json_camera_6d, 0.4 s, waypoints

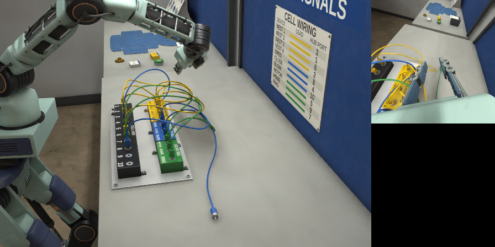R -6 -206 1515, -16 16 97, 80 -55 23, 40. Base. Camera 687, -3 -89 -45
{"arm": {"position": [-0.006, -0.206, 1.515], "rotation": [-0.576, -0.817, 0.040, 0.801, -0.553, 0.229], "gripper": 0.040}, "base": [0.000, 0.000, 0.000]}

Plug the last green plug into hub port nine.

{"arm": {"position": [0.043, -0.144, 1.648], "rotation": [-0.156, -0.987, 0.039, 0.964, -0.144, 0.226], "gripper": 0.040}, "base": [0.000, 0.000, 0.000]}
